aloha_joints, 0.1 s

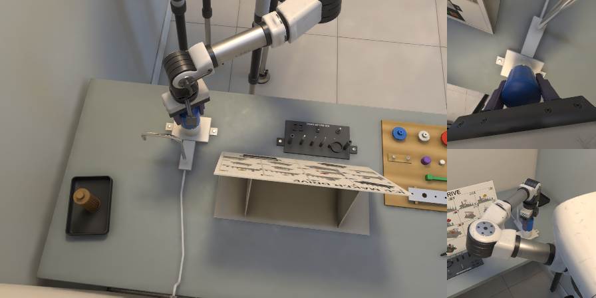R joints -77 104 88 126 78 84 -94, 617 88 947, 1 1 -100, 71 -70 0, 59. Torso joints 633. Base. Camera 1035 325 1901, -35 -11 -93, -32 95 0
[-1.345, 1.817, 1.531, 2.198, 1.357, 1.461, -1.636, 0.53, 0.633, 0.000, 0.000, 0.000]

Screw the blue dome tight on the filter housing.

[-1.341, 1.784, 1.517, 2.200, 1.380, 1.494, -1.186, 0.44, 0.633, 0.000, 0.000, 0.000]
